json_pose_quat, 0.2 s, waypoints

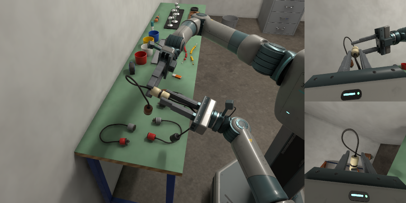R 563 -359 345, 81 56 -18, -2 -28 -96, 46. L 530 -308 330, 53 -82 22, -85 -53 6, 31. Camera 850 141 829, -37 -63 -69, -85 53 -3
{"right": {"position": [0.563, -0.359, 0.345], "rotation": [0.530, -0.716, 0.281, -0.358], "gripper": 0.046}, "left": {"position": [0.530, -0.308, 0.330], "rotation": [0.394, 0.557, -0.283, 0.675], "gripper": 0.031}}

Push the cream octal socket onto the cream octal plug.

{"right": {"position": [0.556, -0.347, 0.342], "rotation": [0.542, -0.731, 0.255, -0.327]}, "left": {"position": [0.530, -0.309, 0.330], "rotation": [0.397, 0.555, -0.284, 0.673], "gripper": 0.021}}
